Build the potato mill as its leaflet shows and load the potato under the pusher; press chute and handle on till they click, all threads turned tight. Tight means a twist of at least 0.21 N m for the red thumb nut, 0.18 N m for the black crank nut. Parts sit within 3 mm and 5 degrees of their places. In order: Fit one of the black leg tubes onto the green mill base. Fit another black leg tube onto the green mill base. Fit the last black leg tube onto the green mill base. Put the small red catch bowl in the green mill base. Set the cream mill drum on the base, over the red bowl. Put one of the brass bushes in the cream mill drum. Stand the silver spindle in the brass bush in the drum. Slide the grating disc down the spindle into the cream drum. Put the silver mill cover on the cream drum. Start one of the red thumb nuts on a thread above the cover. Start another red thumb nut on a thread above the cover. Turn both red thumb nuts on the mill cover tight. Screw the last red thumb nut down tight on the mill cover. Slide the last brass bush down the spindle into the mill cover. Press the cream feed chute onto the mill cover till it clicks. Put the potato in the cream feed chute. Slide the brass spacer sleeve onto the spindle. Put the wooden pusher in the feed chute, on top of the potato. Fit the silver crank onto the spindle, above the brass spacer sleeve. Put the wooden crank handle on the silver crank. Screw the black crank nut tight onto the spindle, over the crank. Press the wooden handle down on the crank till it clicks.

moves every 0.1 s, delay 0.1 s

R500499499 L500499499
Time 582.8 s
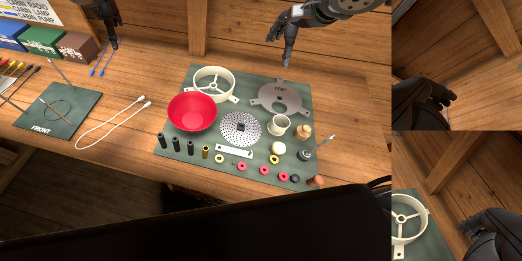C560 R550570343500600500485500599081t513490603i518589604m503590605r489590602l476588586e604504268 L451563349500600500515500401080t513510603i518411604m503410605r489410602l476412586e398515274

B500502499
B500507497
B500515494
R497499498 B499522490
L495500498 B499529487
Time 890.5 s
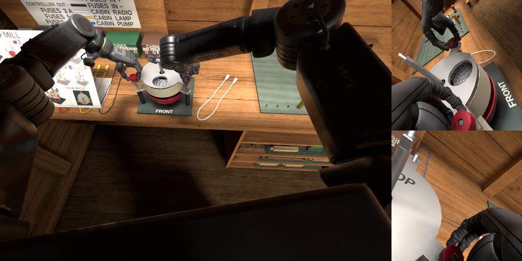C561 R490618368500600500539500592022t504520604i521555606m506555605r491535547l482535543e546545317 L439619372499600500403500476022t519479604i522441606m503447605r492466548l482466543e416562295

Rt502497500i500504500m500504500 Lt499503500i500498500m500497500
Rt505497500i500505500m500504500r500499503l500498502 L502499496t500502500m500497500
Rt507498501l501498503
Rt506500501i499501500r500501504l500499504 Li500501500
Rr500500505l500500502 L502499497500499500500m501500500
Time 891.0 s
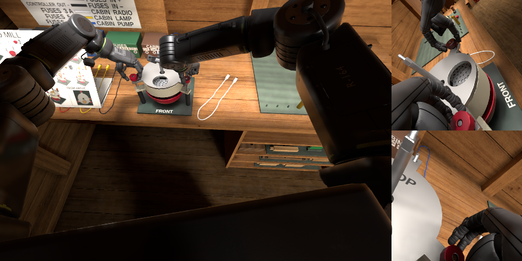C561 R490618369500600500539500592031t511517604i520561606m505560605r492534550l482533546e546546317 L439619372500600500403500477028t518481604i522438606m503443605r492466548l482466543e417562296

R501500499500488500500t501502500 L501499498500487500500
R501500499500471500500t501501500r500499503l500500501 L500499498500471500500
R501499499500456500500e533494499 L500498497500456500500l501500501e453486476
R501499498500446500500r500500501l500500501 L501498497501446500500t499500500i499500500m500498500r500500501
R502498498500445501500l500500501 L502498496501445499500
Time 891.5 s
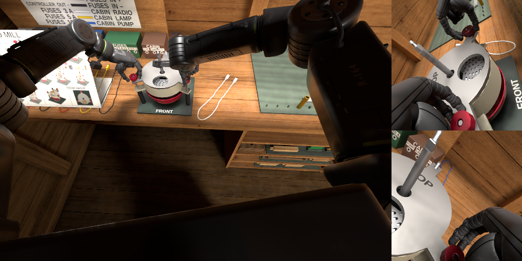C560 R490618369500600500499500600030t513518605i520560606m505560605r492534555l482533548e555544317 L439618372497600499421497439028t518481604i522439606m503443605r492466548l482466544e404558289

R502498499501460501500t500501500l500500501 L503498497502461498500t498500500r500500501l500500501
Rl500500501 Lt497500500m501499500r500500503
Rl501500501 L501499498501493498500t497500501r500500503l500501504
Rt500504500i500496500m500497500l501499502 L500500498500498499500t496498501i499505500m502502501r500500506l500501506
Rt500501500i500494500m500495500 L500500498t497496501i499507500m501504501
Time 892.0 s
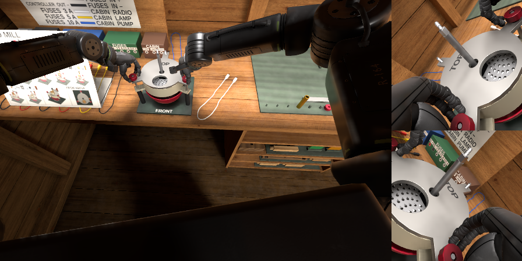C560 R490618369500600500465500594029t513518605i520559606m505560605r492534555l482533549e562544316 L439618371500600500446500416028t514481604i521440606m505441605r492466553l482467548e399551286

Ri500494500 Lt498495500m501505500
Ri500494500m500495501 Lt499500500i500501500
Ri500499499m500495500 Lt501488497i499507498m500505498r500500499l501500499
Rt500503499i500497499m500500499 Lt502478493i498512496m499509496r500500497l501500498
Rt501514497i499493498m500496498r500500499l500501499
Rt502523494i498488497m499492496r500500497l500500498 Lt502480494l501500498
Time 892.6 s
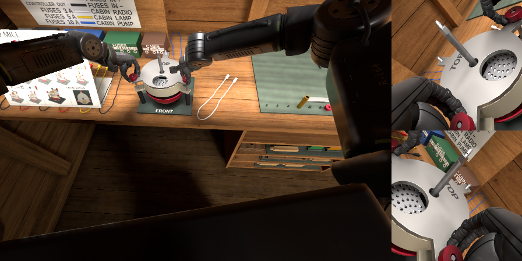C561 R490618369500600500465500594025t513518605i520555606m505555606r492534555l482532550e562544316 L439618371500600500446500416023t513479605i520444606m505444605r492466555l482467549e399551286

R501499498500504500500t502520495l501500498 L501498499500505500500r500500498l500500498
R501500499499523500500i498488496m499491496l501500498e484500502 L501499499500523501500r500500498
R501500499499542500500r500500498l501500498 L500499499500542501500t501480494r500500498l500500498
R501499499500553500500t503520494i498487496m500490496r500500498l500500498e461502503 L500499499500553500500
R502499499501555499500t506523493m500488496r500500498l500500498 L501499498500556499500t500478492i499514495m500509496r500500498l500499498
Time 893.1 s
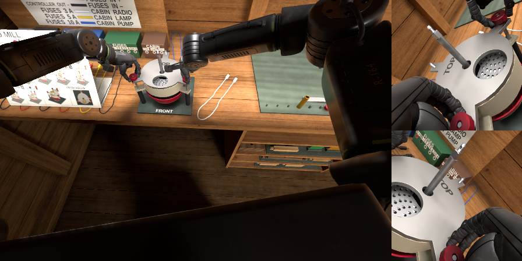C561 R490618369499600499493501600021t508521604i521553605m505556605r492534552l483533547e555544317 L439618372498600499425498434020t515477604i519442606m504446605r492466551l482467546e404559289

R502499498501544499500t510525491i497487495m500487494r500500498l500500498 L503499497500545498500t498477491i499518494m500510496r500500498
R501499498501527500500t512527491i497486495m500489495r500500498 Lt495481493i499518495m501507497r500500498l500499498
Rt514527490r500501498l500501498 Lt493478491i499519494r500499498
R500498497500504500500t517526490 L503498494501505501500t491476490
Lt490476490l500499499
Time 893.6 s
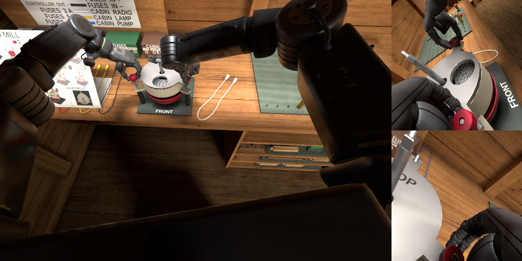C561 R490618368499600500538500592018t503522603i520552605m506553604r492534549l482533545e547546317 L439619372501600500403500474018t521477604i519442606m505449604r492466549l482466544e417563295

Rt519526490i497486495m499488495r500501499l500501499 L503498494500502501500t489476490r499499499
hold
Rt520526490
L502498494t488475490r500499499
Rt515519495i498489497m499491497r500501499 Lt492482494i499513497m500503499
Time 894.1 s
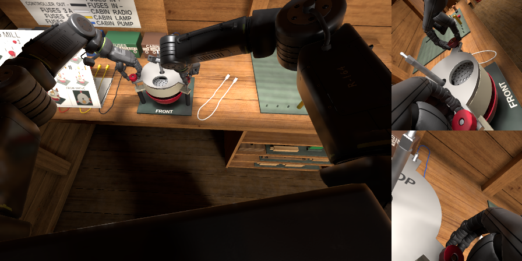C561 R491618368500600500539500592018t504522603i520552605m506554604r492535548l482535543e547546317 L439619372500600500403500475019t519477604i519442606m505449604r491464547l482465543e417563295

Rt504506499i499497499m499497499r500501500 Lt497495499i500504499m500501500r501500500
Rt500499500i500501500m500501500r500499500 Lt501501500i500499500m500499500r500501500
Rt500499500m500501500r500499500 Lt501501500i500499500
Rt501498500i500502500m500502500 Lt500502500i500498500m501498500
Rt501498500i500502500m500502500 Lt500502500i500498500m501497500
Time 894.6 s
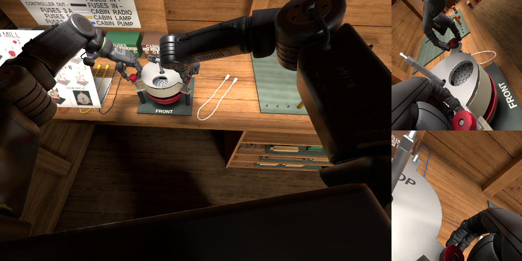C561 R490618368499600500539500592022t503521603i521554606m506556605r492535548l482535543e547546317 L439618372500600500403500476022t520479604i519440606m504448604r492465547l482465543e417563295

Rt503494500i499508499m500506499r500500501l500500501 Lt498504500i500496500m501493500r500500501l500500501
Rt506496501i499508499m500507500r500501504l500499503 Lt496503500i501498499m501491500r500501505l500501503
Rt507498501i499505500m500504500r500499505 Lt495502500i501500499m501492500
Rr500499503l501499504 Lt495501500m500497500l501502504
Rt503501500m499499500r499500502l500500503 Li500501500r500500502l500500503
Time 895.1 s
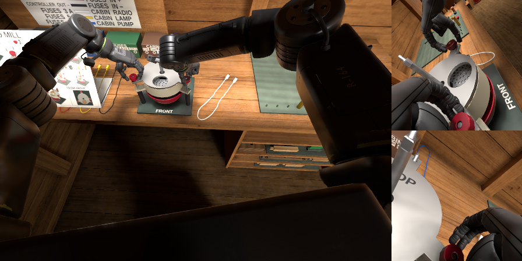C560 R490618369499600500539500592034t510516604i520562605m506563605r492534551l482534546e546546318 L439618372500600500403500477032t516483604i520438605m505437605r492466551l482466546e417563296

Ri500499500r500500502 Lm500501500r500500502
Rt502501501r500500502 Ll500500501
Rr500500502l500500501 Lm500501501r500500502l500500501
Rr500500502l501499502
Lr500500502
Ll501500501
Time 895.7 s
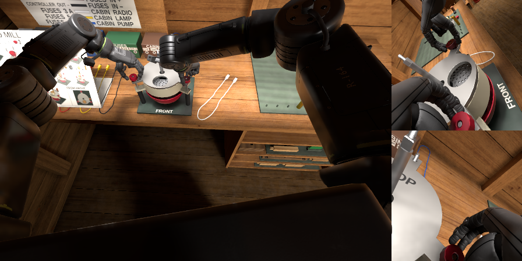C561 R490618369499600500539500592032t513517605i520562605m505562605r492534555l482533550e546546317 L439618372500600500403500477032t513483604i520438605m505438605r492466554l481466549e417563296

hold
hold
R502500498 L502499497l500501501
hold
hold
R501500499
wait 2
Rt500501500i500499500
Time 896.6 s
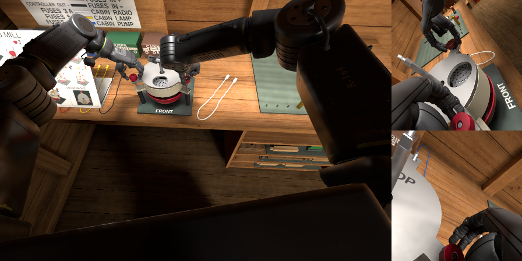C561 R490619369499600500539500592032t513517605i520562605m505562605r492534555l482533550e547546317 L439619372500600500403500477032t513483604i520438605m505439605r492466556l482467550e417563296

Rm500498501
Ri500499500
R501499499500486500500m500499500
R501500499500464500500e525494500
R501500499500445500500
R502499498500434500500t500501499e543494497
R502499498501434501500
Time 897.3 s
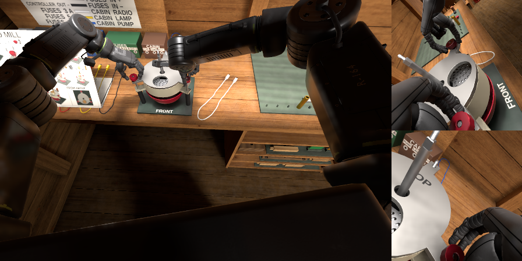C561 R490619369500600499499501600030t513518605i520560605m505560605r492534555l482533550e557544317 L439619372500600500403500477032t513483604i520438605m505439605r492466556l482467550e417563296

R502499498500438501500
R500498497501444502500i501496499
R498498497501461502500i501493499e510505499
Rt500502500i503496499m500498500 Lt499499500
R494497494t500504500m500495500 L499498494
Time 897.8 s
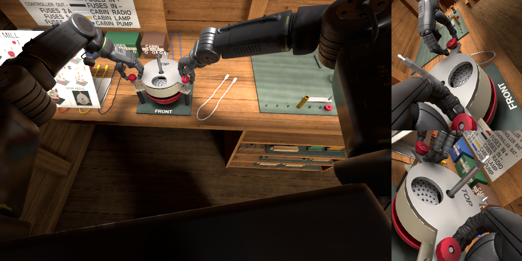C561 R491619369500600500430501572032t513519604i516567606m505560605r492534555l482533550e565544314 L439619371499600499403499476033t513484604i520438605m505439605r492466556l482467550e416562295

R494497492500496501500
Rt500503500m500495500
Rt500503500m500495500 Lt500498500
Rm501495500
Rt500498500m501495500 L499498495
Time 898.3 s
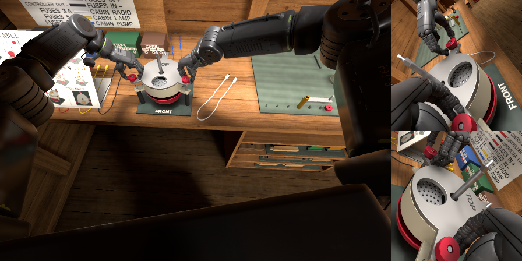C561 R491619369500600500428500569025t513523604i516567605m505553605r492534555l482533550e565544314 L439619371499600499403499477032t512484604i520438605m505439605r492466556l482467550e415562294

Rm500495500
Ri504501500m500495500
R494497492m500495500
Rm500494500
Ri505501500m500494499
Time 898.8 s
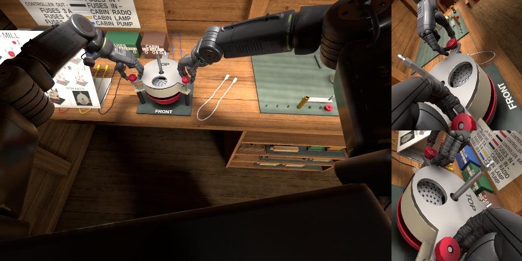C561 R491619369500600500428500569025t513521604i515568605m505548606r492534555l482533550e565544314 L439619371499600499403499477032t512483604i520438605m505439605r492466556l482467550e415563294

Rt501509498i504496500m500495497r500500499l500500499
Rt502520494i501490499m500491494r500500497l500500498
R496499493500502500500t502527490i499486498m499487491
R495499493499517500500m499487492l501500498e496505501
R494498493499535500500t503524491i500492498m498485492r500500498l501500498 Lt501498500
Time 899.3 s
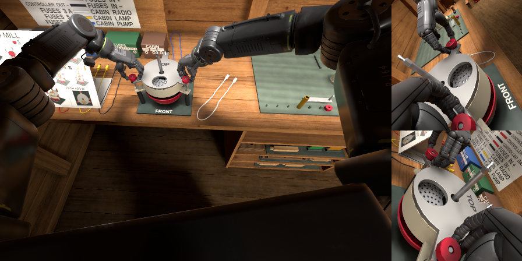C561 R491619369500600500429500570013t512527603i519560605m507546605r492534553l482533548e565544315 L439619371499600499403499477032t512483605i520438605m505439605r492466556l482467550e415563295

R493498492499550500500t505520492i499492498r500500498 Lt501498500
R493498493501561500500t507520492m497485493r500500498l500500498
R493498495501567500500i499493499r500500498l500500498e457506505
R493498495501570500500e444504504
R492497496502558500500t510517493i500493499m499486493r500500498l500500498e448504502
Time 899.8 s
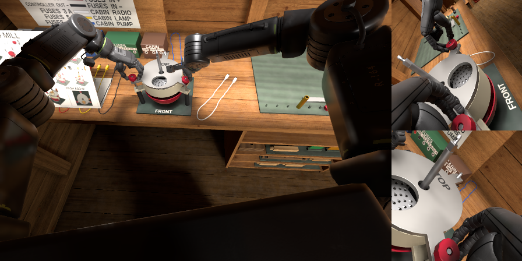C561 R491619369500600499488501599001t504535601i519556604m505542604r492534551l483533546e558546316 L439618371499600500403499477032t513483605i520438605m505439605r492466556l482467550e415563295

R492498496502537499500t511517493l500501498e463503500
Rt512517493i500494498m498484492r499501498
R492498497500506500500t512517493 Lt500498500
Ri499494499l500501499
Rt512516494m497484491r500501499 Lt500497500
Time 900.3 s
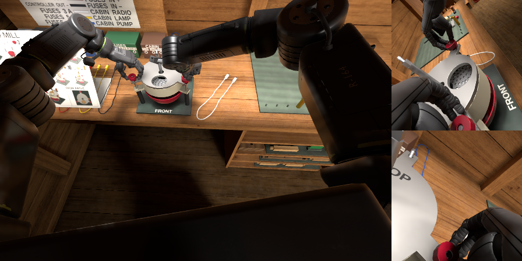C561 R491619369500600500539500592000t502539600i519552603m506541606r491535548l482534543e546546317 L439618371499600500403499477033t513484605i520438605m505439605r492466556l482467550e415562296

Rm497484491l500501500
Rt511507498i500498499m499492495r500500501l500500501 Lt501497499
Rt509491502i500505500m500508498r500499503l500499503
Rt507480504i501509501m499518499r500499507l501498506
Rt507479504i501509501m499520499r500499504l500499504
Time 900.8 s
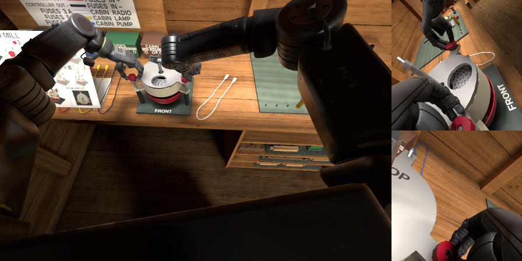C560 R491618369500600500540500592007t502533601i519556604m506548605r492534551l482533546e545546317 L439618372499600500403499477032t513483604i520438605m505439605r492466556l482467550e415563296

Rt511480504m499518500
Rt514488502m499509500r500500502l500500501 Lt500499500
Rt507495500m500501500 Lt499501500
Rt501501500i500499500l500500501 Lt499502500
Rt498504500r500500501l500500501
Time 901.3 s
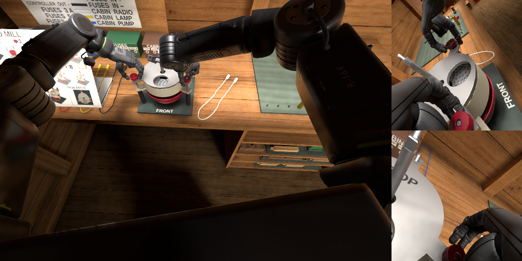C561 R490618368500600500539500592037t515513604i520562605m505564605r492534554l482533549e546546317 L440618371500600500403500477030t513481604i520438605m505439605r492466556l482467550e417562296

Rt497504500m500499500r500500501
hold
hold
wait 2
Rt500503500m500499500
Rt501511498i499495500m500495499r500500499l501500499
